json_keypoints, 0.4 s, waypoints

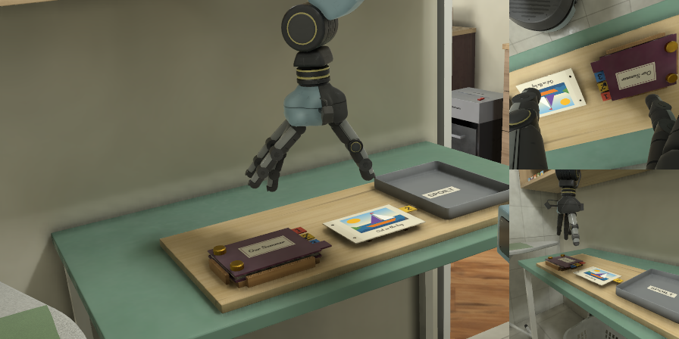R 437 456 178, 0 0 -100, 0 100 0, 152, tips 0 -93 176, 30 124 157, 0 90 178, -30 124 157. Camera -702 654 574, 95 -6 -31, -10 -99 -9
{"arm": {"points": [437.1, 455.7, 297.8, 437.1, 369.5, 177.8, 437.1, 541.8, 177.8], "thumb": [0.0, -92.7, 175.9], "index": [30.3, 124.3, 157.0], "middle": [0.0, 90.1, 178.2], "ring": [-30.3, 124.3, 157.0]}}

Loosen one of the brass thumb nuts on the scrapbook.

{"arm": {"points": [428.0, 478.3, 298.3, 392.0, 410.3, 178.3, 463.7, 546.2, 178.2], "thumb": [0.0, -78.7, 175.4], "index": [30.3, 124.3, 157.3], "middle": [0.0, 76.2, 177.6], "ring": [-30.3, 124.2, 157.3]}}
